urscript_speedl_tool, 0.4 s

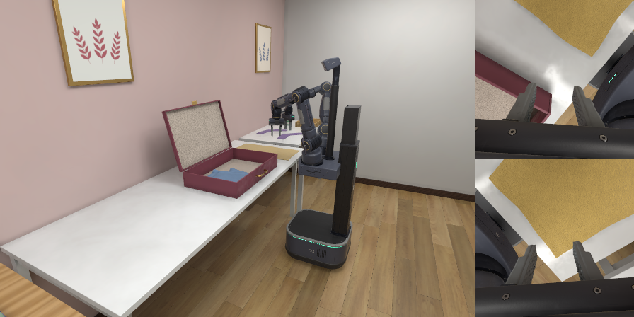R 408 505 2338, 0 100 0, -49 0 87, 47. L 284 504 2133, 0 100 0, 100 0 -1, 48. Base. Camera 1501, -1 31 95, 100 2 0

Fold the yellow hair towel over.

speedl(in_tool([0.001, -0.001, 0.000, 0.00, 0.00, 0.00]), a=5) # right
rq_move(145) # right
speedl(in_tool([-0.001, 0.000, 0.000, 0.00, 0.00, 0.00]), a=5) # left
rq_move(144) # left
set_base([0.000, -0.079, 0.002])
